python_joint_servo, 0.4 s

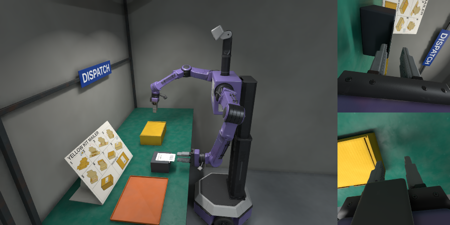R joints 102 21 64 74 -53 -83 73, 603 -107 161, 9 0 -100, 0 -100 0, 44. L joints 22 96 80 114 117 -90 99, 343 451 83, 100 -5 -3, 3 0 100, 30. Torso joints 795. Base. Camera 241 1463 797, 14 -91 -38, -99 -14 -3
right.servo_j([1.780, 0.373, 1.124, 1.292, -0.923, -1.443, 1.268])
right.gripper.move(0.044)
left.servo_j([0.384, 1.674, 1.399, 1.986, 2.043, -1.572, 1.722])
left.gripper.move(0.030)
torso.move(0.795)
base.move(0.000, 0.000, 0.000)

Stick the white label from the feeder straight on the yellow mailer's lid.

right.servo_j([1.780, 0.372, 1.123, 1.292, -0.923, -1.444, 1.269])
left.servo_j([0.430, 1.604, 1.419, 1.919, 2.051, -1.531, 1.702])
